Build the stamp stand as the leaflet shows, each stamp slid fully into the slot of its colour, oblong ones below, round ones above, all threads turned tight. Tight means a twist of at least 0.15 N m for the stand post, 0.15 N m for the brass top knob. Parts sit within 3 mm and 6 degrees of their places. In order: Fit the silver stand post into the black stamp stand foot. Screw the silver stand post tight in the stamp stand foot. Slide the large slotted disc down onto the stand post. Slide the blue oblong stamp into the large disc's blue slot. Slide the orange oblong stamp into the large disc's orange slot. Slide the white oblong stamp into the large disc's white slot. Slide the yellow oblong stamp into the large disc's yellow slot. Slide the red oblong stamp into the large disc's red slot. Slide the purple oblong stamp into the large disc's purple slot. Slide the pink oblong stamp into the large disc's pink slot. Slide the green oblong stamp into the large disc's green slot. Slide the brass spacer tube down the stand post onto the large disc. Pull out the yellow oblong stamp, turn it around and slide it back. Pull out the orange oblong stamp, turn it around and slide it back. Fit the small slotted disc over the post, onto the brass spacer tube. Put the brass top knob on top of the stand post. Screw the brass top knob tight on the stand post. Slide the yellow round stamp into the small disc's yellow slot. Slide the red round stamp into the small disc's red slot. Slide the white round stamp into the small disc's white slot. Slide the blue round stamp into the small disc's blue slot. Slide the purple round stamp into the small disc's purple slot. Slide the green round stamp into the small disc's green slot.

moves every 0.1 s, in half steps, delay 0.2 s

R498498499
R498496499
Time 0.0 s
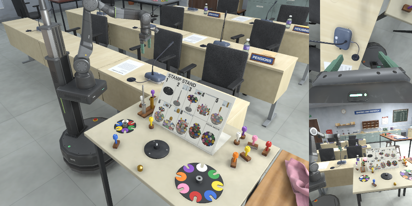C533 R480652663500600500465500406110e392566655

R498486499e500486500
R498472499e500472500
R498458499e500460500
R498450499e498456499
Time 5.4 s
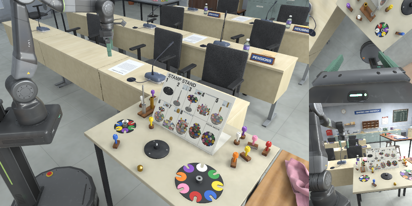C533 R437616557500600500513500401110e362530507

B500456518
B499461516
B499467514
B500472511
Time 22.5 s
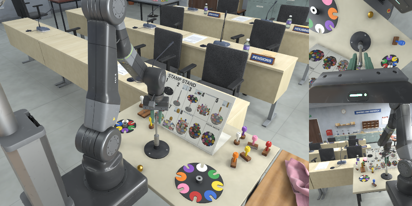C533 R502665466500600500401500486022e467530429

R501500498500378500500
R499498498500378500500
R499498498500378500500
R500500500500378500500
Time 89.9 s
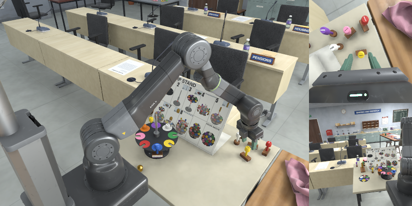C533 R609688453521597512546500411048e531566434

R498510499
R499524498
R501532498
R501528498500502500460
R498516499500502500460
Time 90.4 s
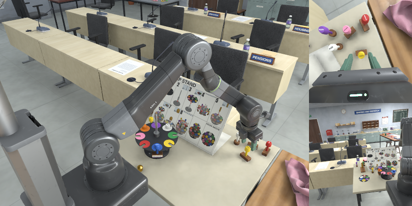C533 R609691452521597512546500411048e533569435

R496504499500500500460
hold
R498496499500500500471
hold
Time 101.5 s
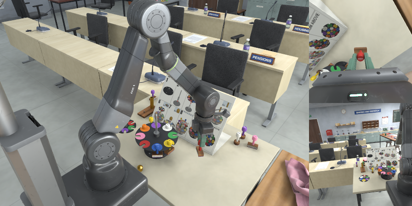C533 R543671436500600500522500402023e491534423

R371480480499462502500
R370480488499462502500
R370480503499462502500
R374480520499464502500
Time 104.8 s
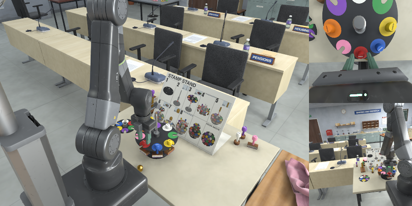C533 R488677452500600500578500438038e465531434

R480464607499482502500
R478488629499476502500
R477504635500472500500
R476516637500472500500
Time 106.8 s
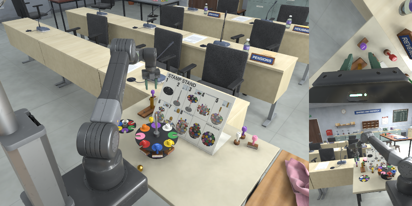C533 R493687582500600499598500519048e466594500

hold
hold
R501498498500500500500
hold
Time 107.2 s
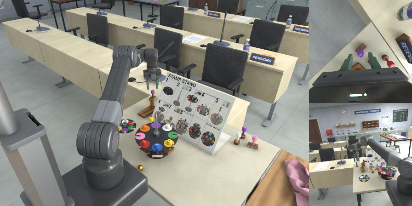C533 R494688584500600500598500519048e467598501

hold
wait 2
R499498496
R502498494
hold
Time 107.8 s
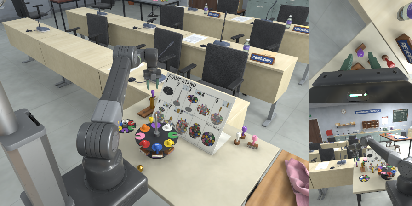C533 R494688585500600500598500519048e467598501

R501496496
R499496498
hold
R499504498
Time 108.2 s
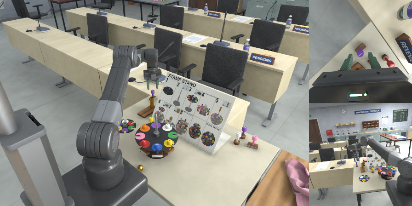C533 R494688584500600500598500519048e467598501

R499518496
R500528494
R502532494
R501524496500500500460
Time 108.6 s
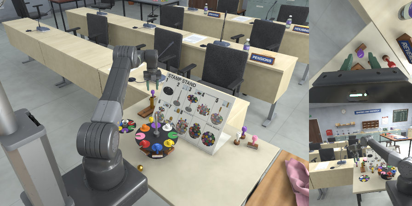C533 R494692584500600500598500519048e467599502

R501510498500500500460
R499498498502500501460
hold
R501498496500500500460
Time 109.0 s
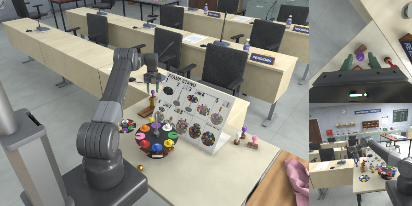C533 R494695584500600500598500519040e467601502

hold
hold
hold
R497492495
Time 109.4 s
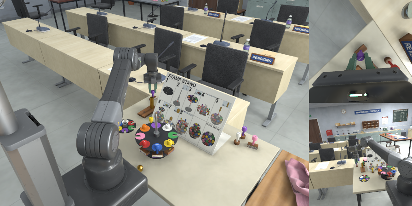C533 R494695584500600500598501519024e467601502

R491480493501498498500
R474466482500490500500
R455456467500480500500
R444448447500460500500
R442442425500434500500
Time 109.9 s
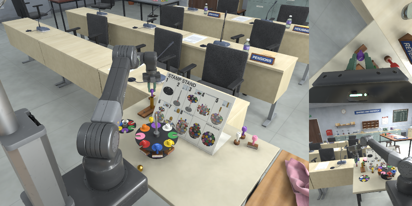C533 R490691582500600500597500524024e464592499

R456442405500416500500
R478448388500408500500
R501458380498404499500
R520468377498402499500
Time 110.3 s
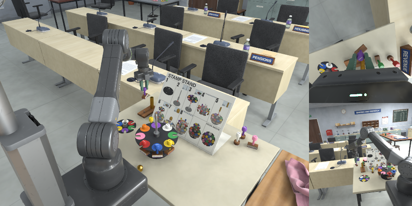C533 R480679565500600501573499568024e459568487

R535476377498402501500
R543480377498404501500
R545482378500404500500
R545484378500402500500
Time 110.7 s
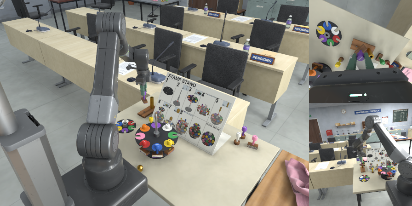C533 R484673539500600500511500599024e462552471

R544490380500404500500
R545498384498410499500
R540510395499426498500
R533526414501448498500
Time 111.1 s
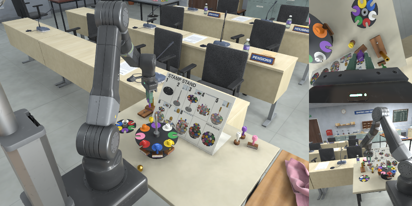C533 R494671514499600500444499583024e467542458

R521536439500468500500
R511538468
R504528487498496499500
hold
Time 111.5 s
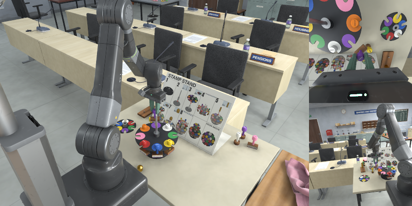C533 R500677498500600500419500559024e471542456

hold
hold
R500504485
R501508473
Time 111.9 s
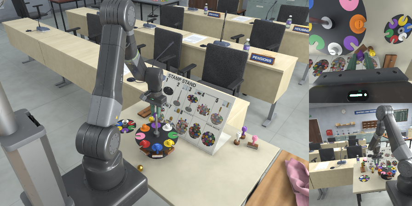C533 R500680497500600499419500558024e471543457

R502508465502502501500
R502508463
R503510461
R502510465
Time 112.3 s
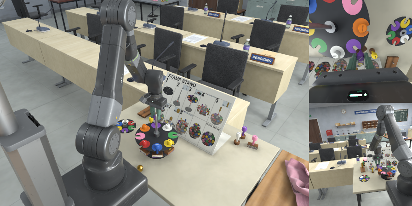C533 R501682491500600500419500559024e472542456

R500510477
R499512487500500500514
hold
hold
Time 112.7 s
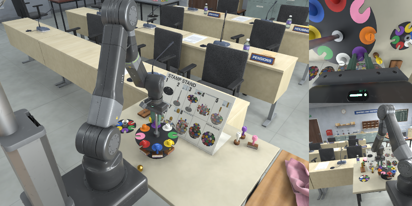C533 R501684486500600500419500559024e473543456

hold
hold
hold
hold
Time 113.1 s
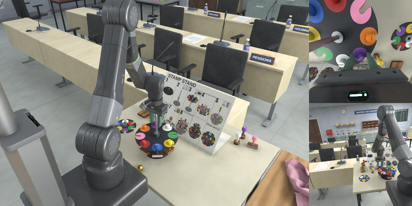C533 R501685486500600500419500559038e473543456

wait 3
R498500499
hold
hold
R501500498
hold
R501496498
R501482498
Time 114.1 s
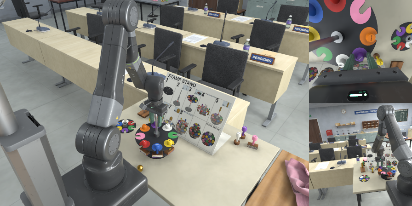C533 R501685486500600500419500559038e473543456

R503468497500500500510
R517460492500502500500
R535460485500506500500
R565466477500520500500
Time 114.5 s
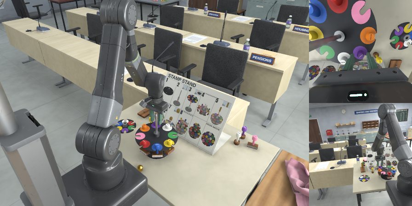C533 R502679486500600500420500560038e473540452

R590474469500536500500
R610478463500556500500
R620480459498574499500
R625482456498582499500
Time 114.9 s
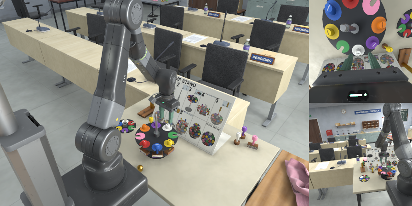C533 R520673480499600500437499578048e481538445

R627482457499584498500
R625484456499586498500
R625484456499586498500
R624484458500586500500
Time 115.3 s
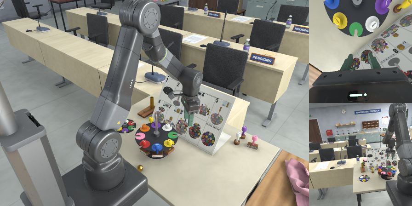C533 R546670471500600500493500600048e494541441

R624482458500586500500
R624484458501584502500
R624484458505584505500
R623486462510584509500
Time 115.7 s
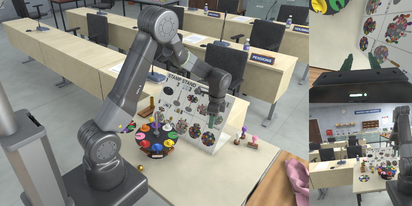C533 R573666462498600501554500584048e508547437

R623492468514584510500
R625506483518584509500
R622524501519584507500
R609548527518582503500
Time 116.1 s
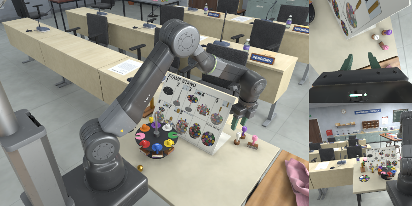C533 R600665456495599513593500537048e525559432

R590566548513574499500
R565574564507556498500
R543574568503536497500
R523560552503518497500
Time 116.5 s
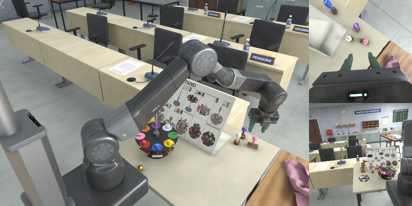C533 R622680466503597523598501482048e538576435

R508540531
R500516515501500498500
hold
hold
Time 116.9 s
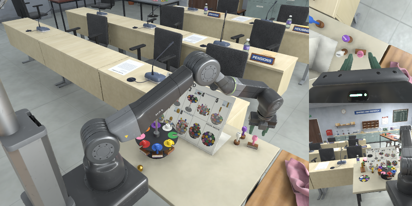C533 R624687471505597524597501477048e542584439

hold
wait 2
R496498501
R495498503
hold
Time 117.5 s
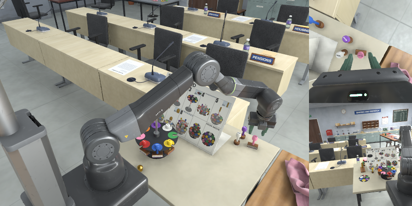C533 R624687472505597524597500477048e542584440

hold
hold
R497512497
R497524495
R497532495
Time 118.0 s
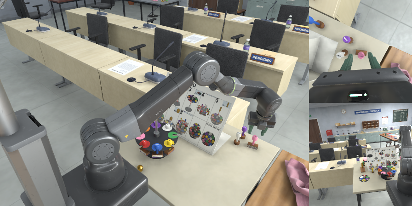C533 R624688472505597524597500477048e542585440

R499528498500500500460
R496518499500500500460
R498504499500500500460
hold
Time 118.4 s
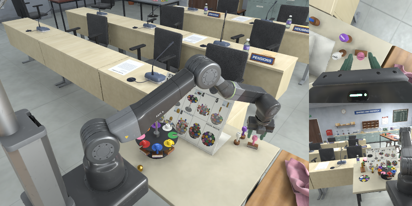C533 R624695471505597524597501477048e543588440

hold
R498498499501500498469
hold
hold
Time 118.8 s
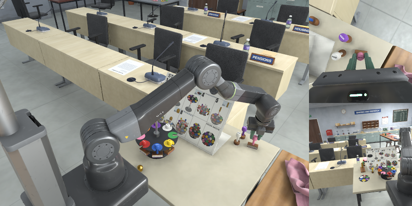C533 R624694471505597524597500477024e543588440

R498496501
R494482498
R487464496
R459444482500504500500
R430436470499508502500
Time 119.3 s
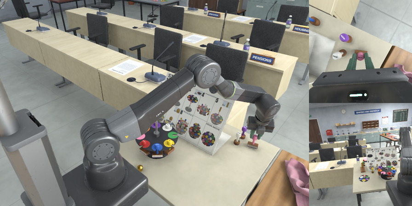C533 R623691471506597524597500477024e542585439

R404438458500512500500
R387450451500518500500
R379458449499522502500
R378462447498524501500
